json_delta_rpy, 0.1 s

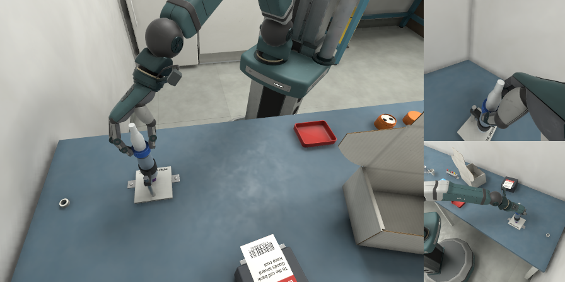R 738 60 163, 19 39 -90, 88 -47 -2, 33, tips 15 21 124, 21 69 125, 4 70 125. Base. Camera 865 391 576, -47 -41 -78, -66 75 0

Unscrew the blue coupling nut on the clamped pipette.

{"arm": {"position": {"x": -0.2, "y": 1.2, "z": 0.0}, "rotation": {"roll": -7.0, "pitch": 2.5, "yaw": 9.7}, "grip": 0.19, "thumb": {"thumb_x": 0.0, "thumb_y": -2.3, "thumb_z": 0.1}, "index": {"index_x": 0.8, "index_y": 1.9, "index_z": 0.0}, "middle": {"middle_x": -0.1, "middle_y": 1.8, "middle_z": 0.1}}}
